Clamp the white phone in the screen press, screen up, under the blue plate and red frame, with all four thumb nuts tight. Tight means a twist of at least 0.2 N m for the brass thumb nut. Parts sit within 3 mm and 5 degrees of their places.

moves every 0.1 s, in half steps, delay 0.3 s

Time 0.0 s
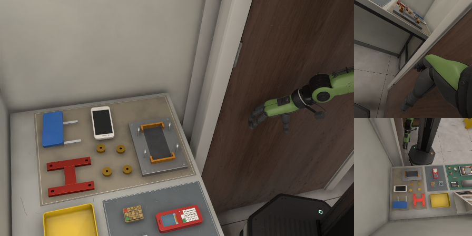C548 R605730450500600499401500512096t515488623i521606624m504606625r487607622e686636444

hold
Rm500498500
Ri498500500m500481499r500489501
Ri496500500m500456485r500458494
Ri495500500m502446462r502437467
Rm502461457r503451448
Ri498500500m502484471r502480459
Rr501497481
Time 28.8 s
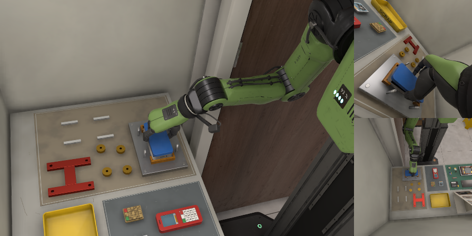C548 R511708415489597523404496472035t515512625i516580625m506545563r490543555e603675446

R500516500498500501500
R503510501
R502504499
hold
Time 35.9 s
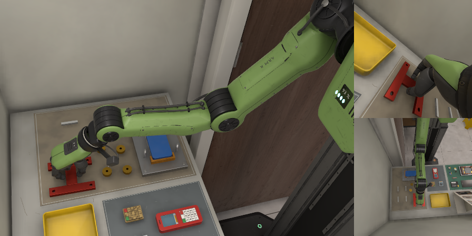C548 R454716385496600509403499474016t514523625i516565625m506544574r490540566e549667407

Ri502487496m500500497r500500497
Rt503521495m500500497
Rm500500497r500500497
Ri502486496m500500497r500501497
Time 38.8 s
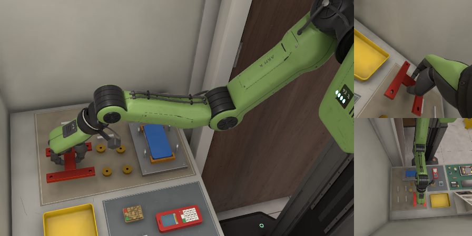C548 R459700389497599511403499476012t515527625i516564625m506545563r490544555e557666412

B458503459
R496502496 B473502473
R496502496
R492504497
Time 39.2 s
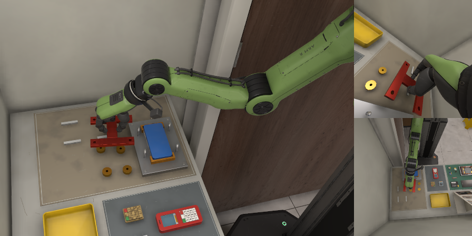C548 R485698418497599511401498490012t514527625i516564625m506545563r490544555e582666426

hold
hold
hold
hold
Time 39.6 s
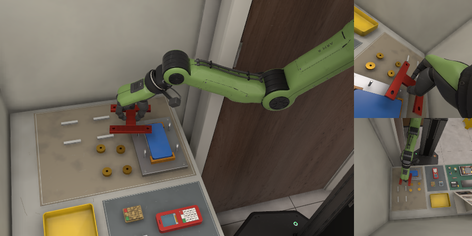C548 R490699424498599511400498493012t514527625i516564625m506545563r490543555e586666428

hold
hold
hold
hold
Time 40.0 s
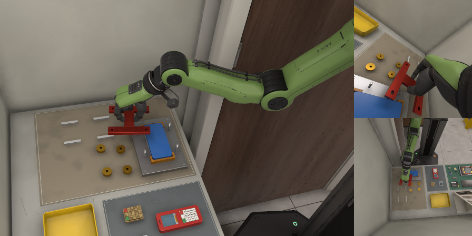C548 R490699423498599511400499493012t514527625i516564625m506545563r490543555e586666428

R522492491503492501500 B500500500
R545488482507486501500
R567492473509480500500
R575496472509478500500
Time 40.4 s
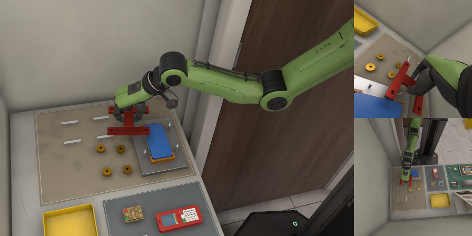C548 R489699423498599511400499493012t514527625i516564625m506545563r490543555e586666428

R569502472507480501500
R552506479504486500500
R537514484502490499500
R524516490
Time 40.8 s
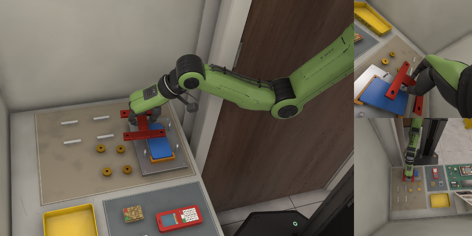C548 R501697419495599516402499480012t514527625i516564625m506545563r490543555e596672426

R513512496
R507506496
R504502498500498500500
hold
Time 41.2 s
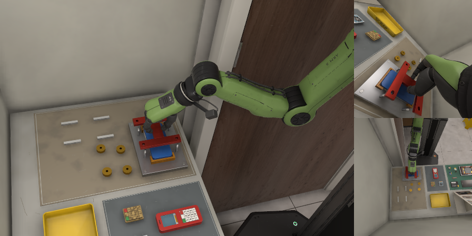C548 R510700415494598518404499472012t514527625i516564625m506545563r490543555e604676424

hold
R502504499
R504510498499502503500
R502514499
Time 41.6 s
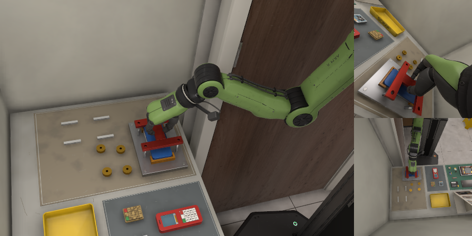C548 R511701415494598518404499472012t514527625i516564625m506545563r490543555e605676424

R502516499499500503500
R499518498
R499518498
R500518500
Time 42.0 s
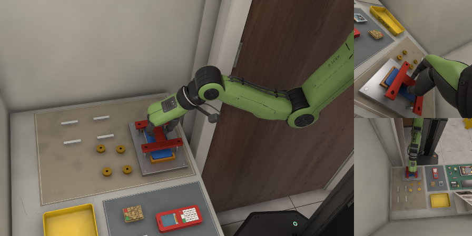C548 R511703415492598517404498472012t514527625i516564625m506545563r490543555e607677424

R502518499
R502512499
hold
hold
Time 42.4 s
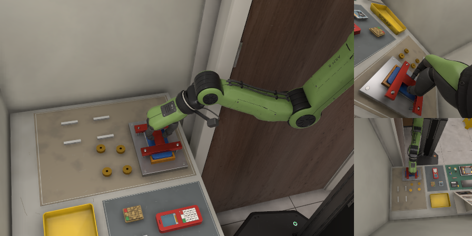C548 R511707415492598517404497472012t514527625i516564625m506545563r490543555e608677424

Rt502513497i501487496
Rt501504499i500496499
Rt500499500i500501500
Rt500498500i501502500
Rt500496500i501502500
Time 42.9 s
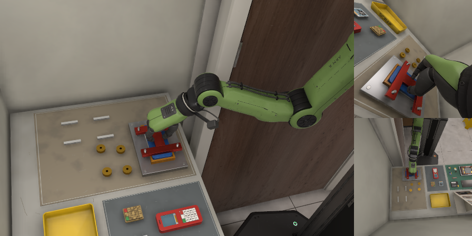C548 R511708415492598517404497472012t514527625i516564625m506545563r490543555e608677424

Rt500495500i500503500
Rt500495500i500503500
Rt501495500i500501500
hold
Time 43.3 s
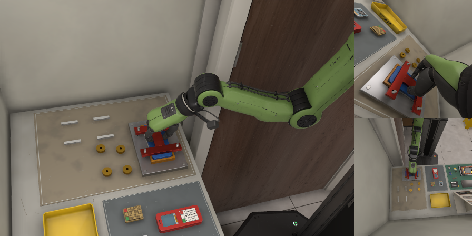C548 R511708415492598517404497472015t513526624i516568625m506545563r490543555e608677424

R500500500t501496501
R500498500
R500488500
R497474499t501501500i500501500m500499505r500498504
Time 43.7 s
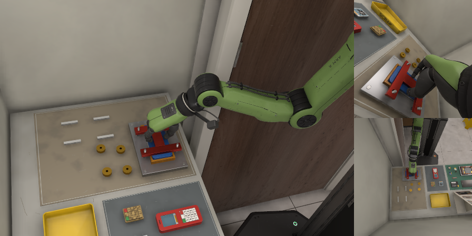C548 R511708415492598517404497472020t513522624i516570625m506545563r490543555e608677424

R489456492504492503500t501503499i499501500m500499506r500499505
R477446480509484504500t501501499i499503500m500500506r500499505
R462458468512476505500i499503500m500500506r500499505
R450480458514470506500m500500505r500499505
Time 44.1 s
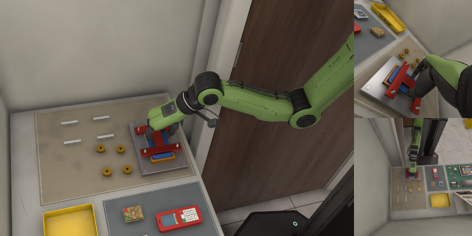C548 R511706415492598517404497472023t514519625i516570625m506544564r490543556e607677424

R439496450514468506500r500499504
R432500444515468508500m500500502
R428500440515466508500
R430502439516468510500
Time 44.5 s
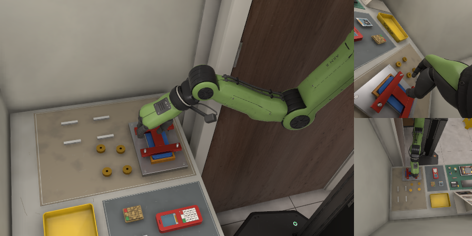C548 R502698408484596524411497454023t515520624i515573625m506544573r490541564e597673417

R439508445513472509500
R452518457513478507500
R464532469507486505500
R474544475504492504500
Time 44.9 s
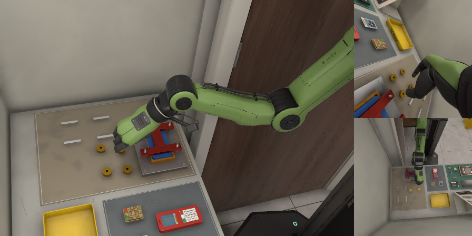C548 R489698398474592529423498436023t515520624i515573625m506544574r490541566e588667412

R482548482504494503500
R489542487
R495526494501498502500
hold
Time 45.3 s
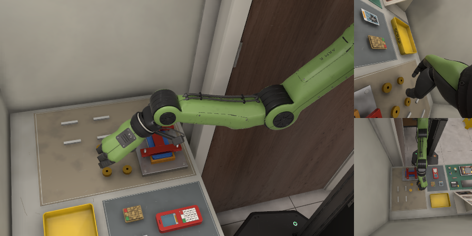C548 R480704391467589531431500428023t515520624i515573625m506544574r490541566e582662408

hold
hold
hold
R501512497
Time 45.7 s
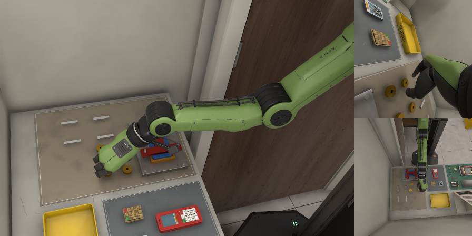C548 R478710389465588532433500426023t515520624i515573625m506544574r490541566e580660408

R501524497
R502530499
R500526500t500503500i500496500
R500518500t500504500i500495500
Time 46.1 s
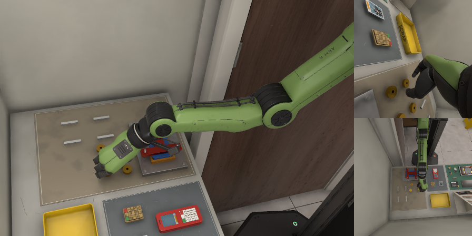C548 R479712389465588532433500426023t515520624i515573625m506544574r490541566e580660408

R500510500t500504500i500495500
Rt500504500i500495500
Ri500495500
Rt500503500i500495500
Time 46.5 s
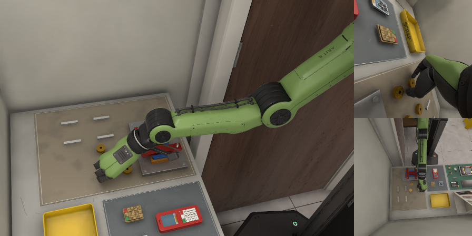C548 R478716389465588532432500426018t515524624i515569625m507544574r490541566e580660408

Rt500503500i500494500
Rt500504500i501494500
Rt500504500
Rt500504499i501493498
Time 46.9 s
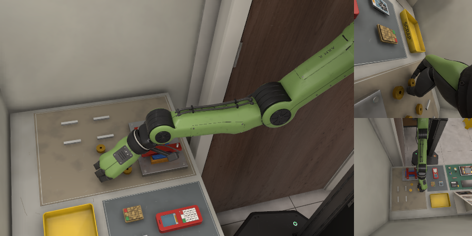C548 R478716389465588532432500426012t515527624i515565626m507544574r490541566e580660408

R501498502t501509498i502488496m500500497r500500498
R501490502t501514496i502484494r500500497
R500464504t501512496i502489496m500500497r500500497
R504440509t501508498i501494498m500500497r500500497
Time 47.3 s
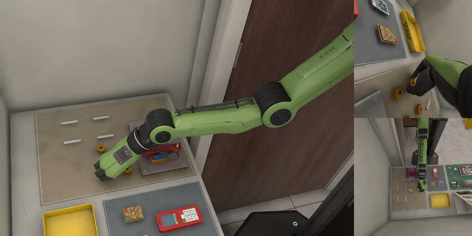C548 R479716389465588532432500426011t515527624i515563626m507544574r490541566e580660408

R512428521500502500500t501506499i501496499m500500497r500500497
R520432535500506500500t501507499i501494499m500500497
R530456556500512500500t501509498i501492498m500500497r500501497
R542480575499516498500t501510497i501490497m500500497
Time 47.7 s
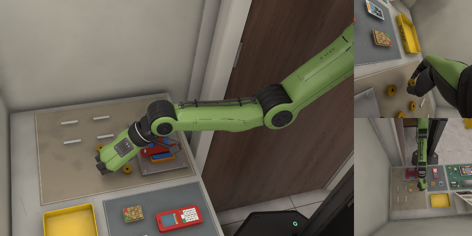C548 R480706391465588532432500427011t515527624i516562625m507544569r490541561e582662408

R549494585499520498500t501511497i501489496m500500497r500501497
R549498585500520500500t501512497i502487496m500500497r500501498
R543502577502518499500t501514497i502487496m500501498
R535504565502516499500t501514496m500501498r500501499
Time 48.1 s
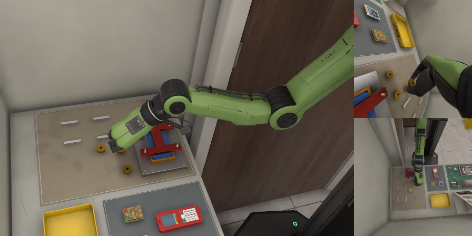C548 R488700405469589535425500434010t515528624i515562625m507544566r490542558e590669415

R524508548500512500500t501512497i502489497
R516514532500508500500t501507498i501493498
R509512518t501505499i501494499m500500501
R504506509502502499500r500500501
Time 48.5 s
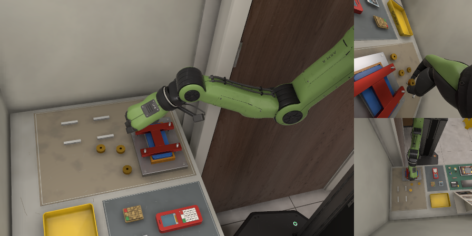C548 R495700417473589538418500443010t515528624i515562625m507545563r490543556e596672422

R503502505i501494498m500500502
Rr500499502
hold
hold
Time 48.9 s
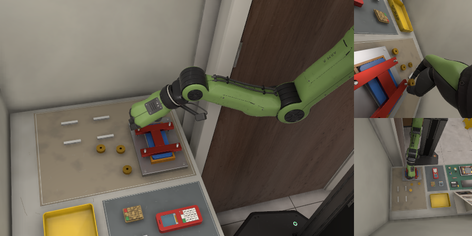C548 R497702421474588539417500445011t516527624i516563626m507545564r490543556e599674425

R499506498
R499512498
R500514500
R500512500
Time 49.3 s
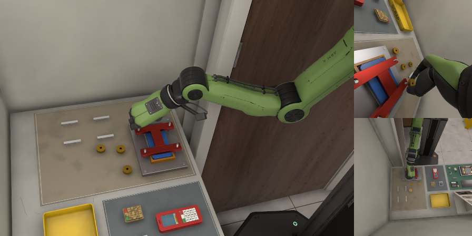C548 R497703421475588539417500445011t516527624i516562625m507545565r490542558e599674425

hold
Rt501507498
R502502499t500506499
hold
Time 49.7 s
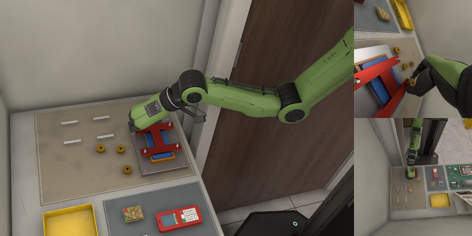C548 R497705421475588539417500445011t516527624i516562625m507545565r490542558e599674425

R500502500497502499500t501506499
R498500501491512496500
R496500502482522491500t502507498
R495500503479528488500t502506499
R496500504477530489500
R497500504478530491500t502508498i500493498r500500499
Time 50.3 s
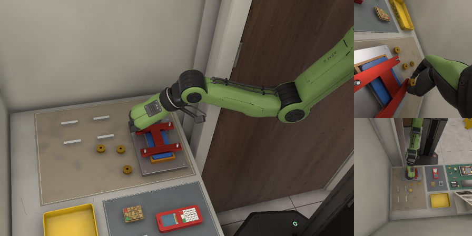C548 R497705421477590538415500448011t515528624i516563625m507545565r490542558e598674425

R497500504479532493500t502506498i500495499
R497500504479532493500t503508498i501493498
R498500505478532495500t503509498i501491498m500500499r500501499
R498500505479532497500t503506499i501494499
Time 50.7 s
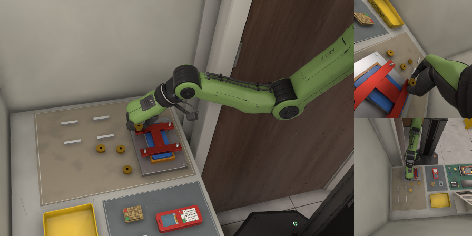C548 R497705421491596526406500467011t515528624i515563625m507545565r490542558e594672426

R498500505479532499500t502507498i501493498
R500500504479532499500t502508498i501491498
R500500504478532500500t502507498i501493498
R500500504479532502500t502505499i501494499
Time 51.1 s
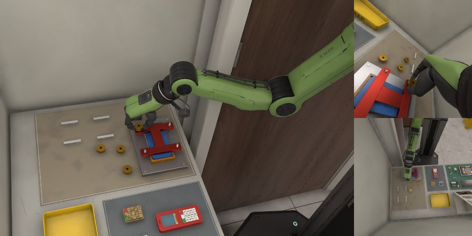C548 R497705421499599512401500490011t515528624i515563626m507545564r490543556e592670428

R501502506479532504500t502507499i501492498
R503502505478532504500t502506499i501494498
R503502505479532506500r500499501
R503502505479530506500t502507498i501492498
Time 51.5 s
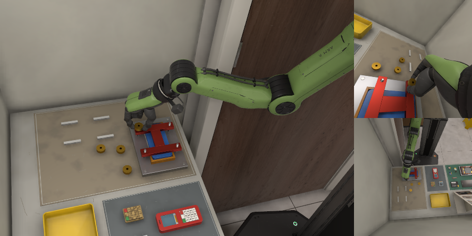C548 R497705422499600494401500516011t515528624i515563626m507545564r490543556e593671429

R504502503478530509500t502508498i501491498
R504502503477528512500t501507498i501492498r500501499
R504502503479526511500t501504499i501495499r500501499
R504502503487516506500t500501500i500498500r500499500
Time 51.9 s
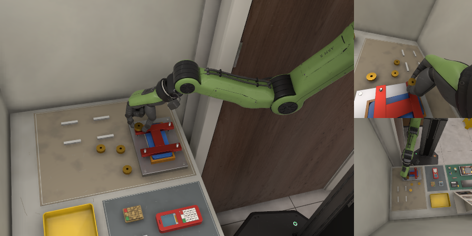C548 R497705422493598481406500535011t516528624i515563625m507545564r490542557e595672431

R501502502496504502500t501499500i500501500r500499501
R500500500504498498500t501498500i500501499
R499500498505494497500t500496500i500503499
R499498498512486496500t500495500i500504500
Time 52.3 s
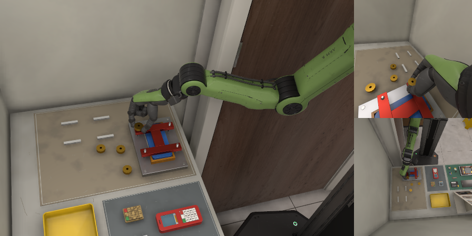C548 R497705422482594469414500551011t515528624i515564626m507545564r490543557e600674432

R498498496520476495500i500507500m500499505r500499504
R498498496523470493500t500497500m499500506r500499505
R500498496523470493500t499499500m499500506r500499506
R500498496522470491500m500499505r500499505
